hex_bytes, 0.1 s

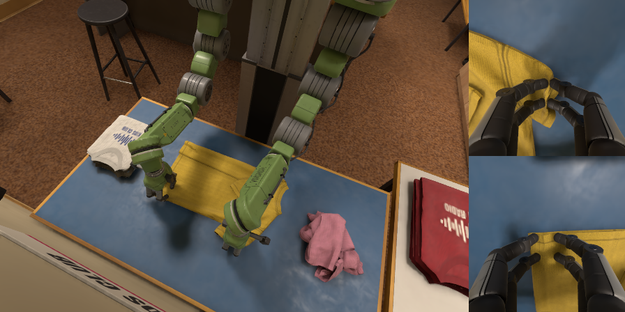R -201 779 338, 0 100 0, 35 0 94, 23, tips 19 -20 146, 18 19 146, -18 19 146, -18 -19 146. L 53 783 172, 1 100 0, -40 0 -91, 0, tips 18 10 142, 18 -6 140, -18 -8 141, -18 8 141. Base. Camera 1615, 5 85 53, 100 -6 0

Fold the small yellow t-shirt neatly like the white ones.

7FD80A807800800800E9380083B7EC8007AD7DF8007AE7DF8008517DF8037F2808800800800FFD8008158188007DC8248007E482780081C826800800800
